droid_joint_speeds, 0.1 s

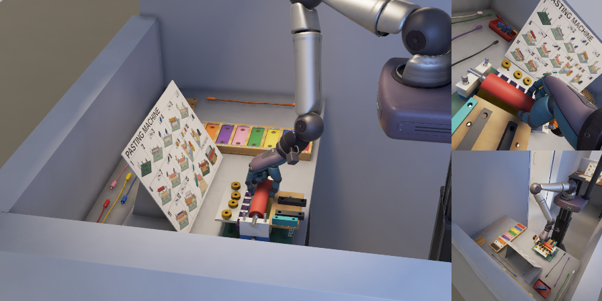R joints 33 86 27 116 4 -53 -40, 433 25 95, 1 4 -100, 100 -2 1, 21, tips 15 23 124, 15 73 125, 6 45 62, -10 43 56, -22 42 51. Torso joints 972. Base. Camera 221 1437 1156, 18 -82 -54, -98 -20 -3

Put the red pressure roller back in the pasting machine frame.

[0.02, -0.50, 0.13, 0.40, 0.26, 0.05, -0.02, 0.72, 0.000, -0.018, 0.000, -0.001, 0.030, 0.001, 0.000, 0.000, 0.000, 0.000, 0.000, 0.000, 0.000, 0.000, 0.000, 0.001, 0.000, 0.000, 0.00]
